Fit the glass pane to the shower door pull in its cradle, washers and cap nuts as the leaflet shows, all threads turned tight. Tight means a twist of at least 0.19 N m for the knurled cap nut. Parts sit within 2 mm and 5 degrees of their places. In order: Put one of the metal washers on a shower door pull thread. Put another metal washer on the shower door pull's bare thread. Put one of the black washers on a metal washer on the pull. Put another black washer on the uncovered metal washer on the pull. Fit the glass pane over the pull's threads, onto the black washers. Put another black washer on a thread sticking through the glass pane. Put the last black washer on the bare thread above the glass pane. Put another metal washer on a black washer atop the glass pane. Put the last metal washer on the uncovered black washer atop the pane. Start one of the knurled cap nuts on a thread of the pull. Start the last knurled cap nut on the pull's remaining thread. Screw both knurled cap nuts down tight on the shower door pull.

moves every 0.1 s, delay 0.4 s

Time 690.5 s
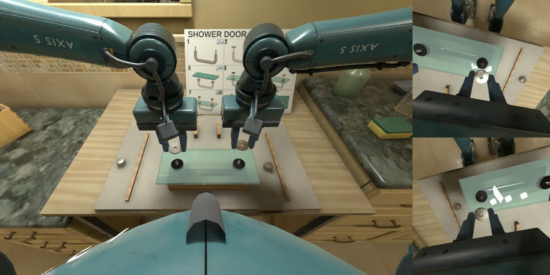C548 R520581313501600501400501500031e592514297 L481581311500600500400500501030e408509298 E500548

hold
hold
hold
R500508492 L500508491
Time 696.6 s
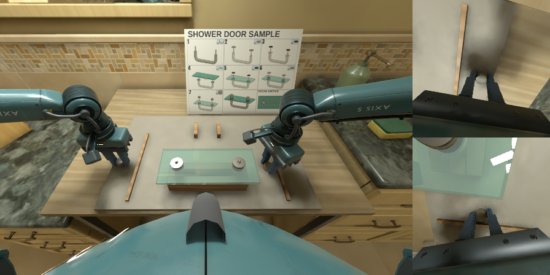C548 R545609316501600500466500594025e608525289 L435610321500600500400500501025e378529278 E500548

R498471500500489500500 L516472496e506485504
R495463499500485500500 L529467494
R490460497500483500500 L538467493
R484463495500482500500 L542471492
R476467494500482500500 L545473491
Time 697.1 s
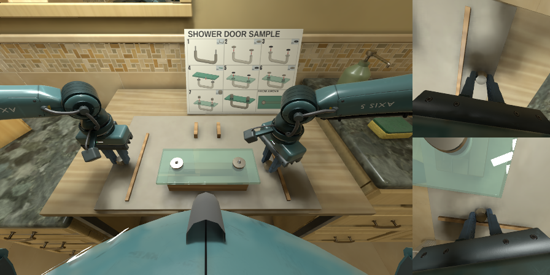C548 R545606316501600500462500593025e609524288 L436606321500600500400500501025e378528278 E500548

R470471493499482500500e478482511 L546473491e530479522
R467476492499482500500 L545473491e533478519
R466481491500482500500 L545474491e535480518
R472490493500485500500 L540482492e533486516
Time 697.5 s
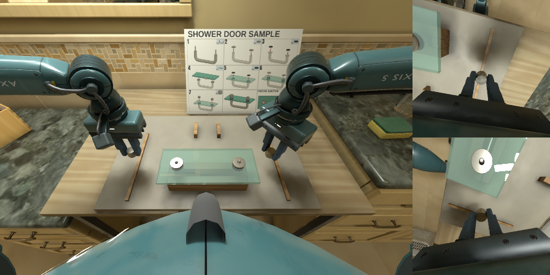C548 R540590315500600501441500580025e607517286 L451592317500600500400500501025e386520285 E500548

R482500496500488500500 L531494494e527493513
R491505498500492501500 L520502497e517498508
R497504499 L509503499
R500502500
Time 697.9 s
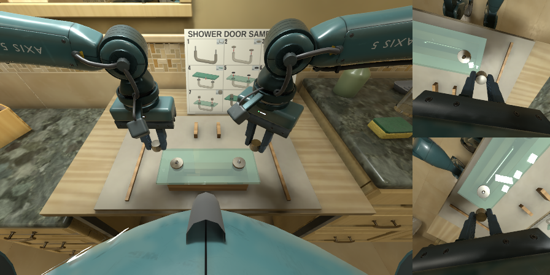C548 R526579311501600500421501561025e597510292 L472580313500600500400500501025e400511294 E500548

hold
hold
hold
hold
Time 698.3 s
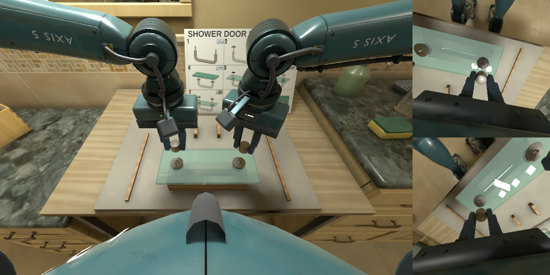C548 R521579310500600500414500550025e593510295 L481579311500600500400500501025e409509298 E500548

hold
R496508493 L500509491
R492515486 L500517484
R494515490 L500515488
R498510497 L500510496
R500506500 L500506500
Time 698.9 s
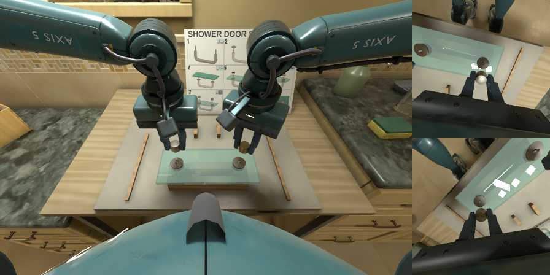C548 R521580310500600500414500551025e593511295 L481580311501600500400501501025e408509298 E500548

R500504500 L500504500
hold
hold
L500502501500517500500
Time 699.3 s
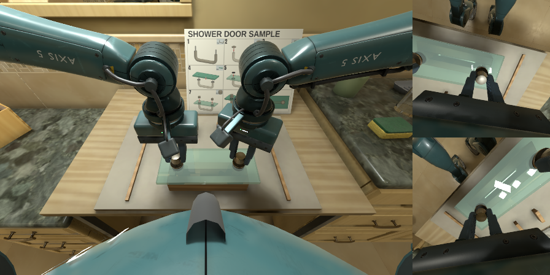C548 R519586307500600500414500551025e591513297 L481586307500600500400500501025e409511299 E500548

L500502501500535500500e499505502
L500502501500542500500
L500502500500543500500
L500502500500544500500
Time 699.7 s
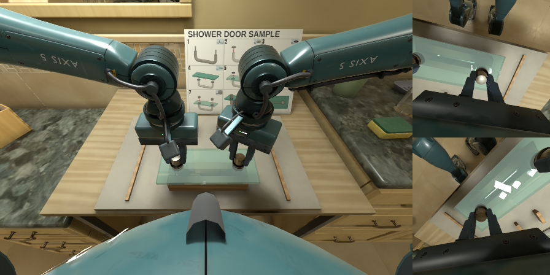C548 R519586307500600500414500551025e591513297 L481586307500600500400500501025e409511299 E500548

R500502500500504500500 L500502501500543500500e501506502
R500502500500522500500 L500502501500543500500
R500502500500541500500e497493498 L500502501500540500500
R500502500500549500500 L500502501500525500500
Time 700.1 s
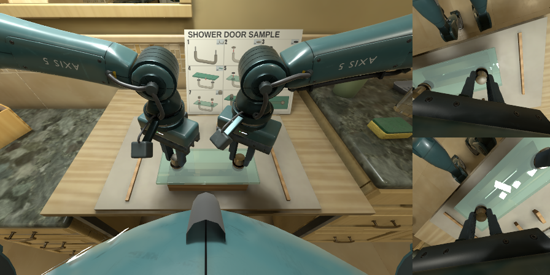C548 R519586307500600500414500551025e591513297 L481586307501600500417501556025e408514300 E500548

R500502500500552500500
R500502500500552500500e496490498 L500502501500502501500
R500502500500552500500 L500502501500497501510
R500502500501552500500 L500502500501477500508
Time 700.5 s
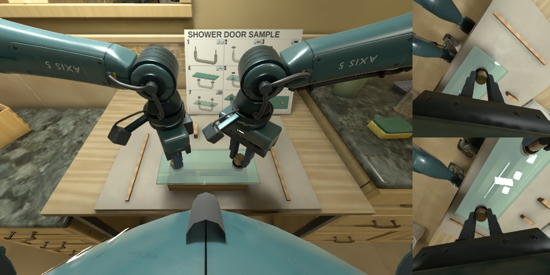C548 R519586307500600500434500575025e590511297 L481586307501600500465501594025e407517300 E500548

R500502500501552500500e495489496 L500501500501457500500e502492498
R500502501500552500500 L500500501500447500500
R500502501500552499500 L500500501500445500500
R500502501500552499500 L500500500500445500500e502489497
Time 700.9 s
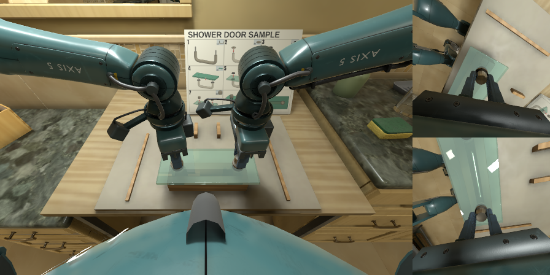C548 R519586307500600500505500600025e589508296 L481587307500600500471500596028e407518301 E500548

R500502500501552499500e492486495 L500500500500445500500
R500502500501552499500 L500500500500446500500
R500502500501552499500 L499500500500445500500
R500502501501552499500 L500500500500445500500e503489497
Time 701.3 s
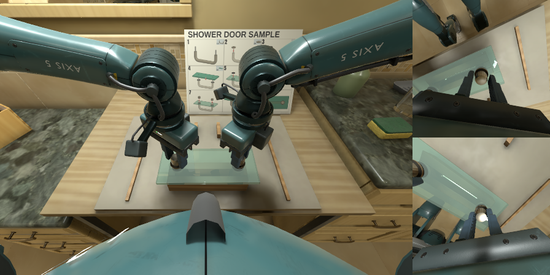C548 R519586307500600499574500567025e587503294 L481587307500600500414500552033e408515300 E500548

R500502500500552499500 L500500500500445500500
R500502500500552500500e488484493 L500500501500445500500
R500502500500552500500 L500500501500445500500e505488496
R500502500500553499500 L500500500500445500500
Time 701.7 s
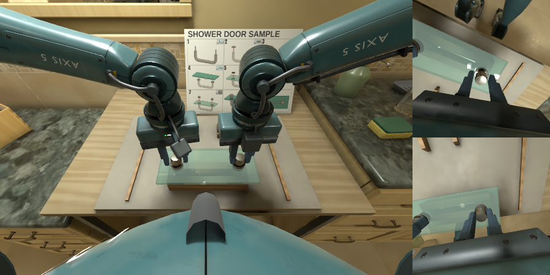C548 R519586307500600500600500496025e584498292 L481587307500600500404500472033e409510299 E500548

R500502500500549499500 L500500500500445500500
R500502500500530500500 L500500500500446500500e506487495
R501502500500507500510 L500500500500446500500
R501502500500480500508 L500500500500445500500
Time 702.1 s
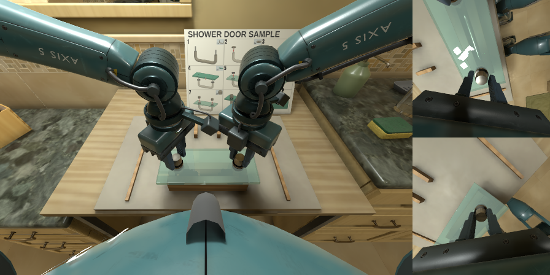C548 R519586307500600500569500427025e580491289 L481587307500600500457500410033e411505297 E500548

R500502500500458500500 L500500500500445500500e509485494
R500500500500448501500 L500500500500445501500
R500500500500447500500 L500500500500445501500
R500500500500447500500 L500500500500445500500e512484492
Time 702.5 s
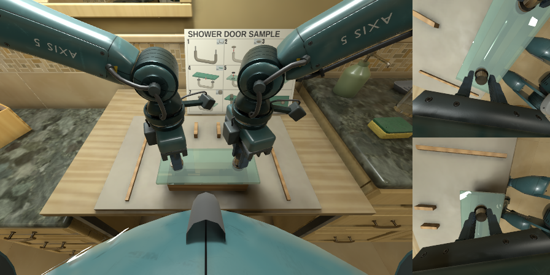C548 R519586307500600500531500405025e576487287 L481587307500600500537500407033e414500295 E500548

R500500501500446500500 L500500500500445500500
R500500500500446501500e508513505 L500500500500446500500
R500500500499446501500 L500500500500446500500
R500500500499447500500 L500500500500446500500e513487492
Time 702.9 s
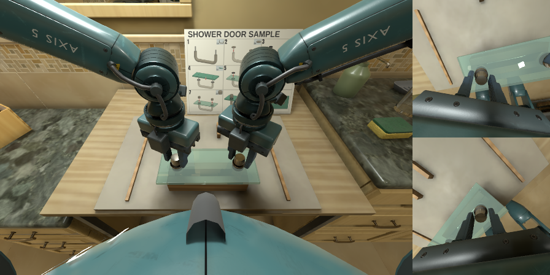C548 R519587307501600500590499457033e582496291 L481587307500600500597500476033e419492291 E500548

R500500500500447500500 L500500500500446501500e511490493
R500500500500446500500 L500500500500445501500
R500500500500446500500e505510503 L500499500500448500500
R500500500500447501500 L500499500500468500500
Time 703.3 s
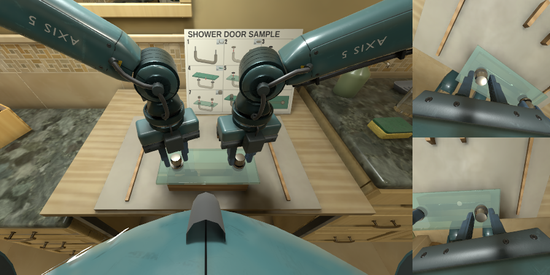C548 R519587307500600500593500536033e586502294 L481587307501600500584500555033e425485287 E500548

R500501500499447501500 L500500500500493500484
R500501500499446500500e504508503 L500501500500522500500
R500500500500446500500 L500501500500545500500
R499500500500446500500 L500500500500554500500
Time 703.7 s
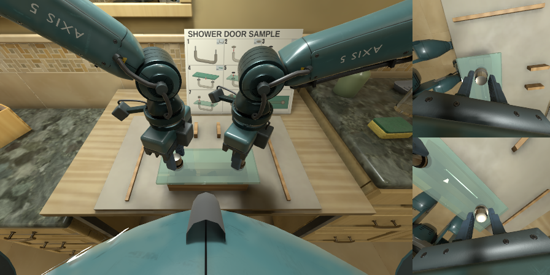C548 R519586307501600500546499589033e588505295 L481587307500600500527500596033e430481284 E500548

R500500500500446500500 L500500500500555500500
R500500501500447500500e503507502 L500500500500554500500
R500500500499447500500 L500501500500554500490
R500500500499447500500 L500501500500555500500
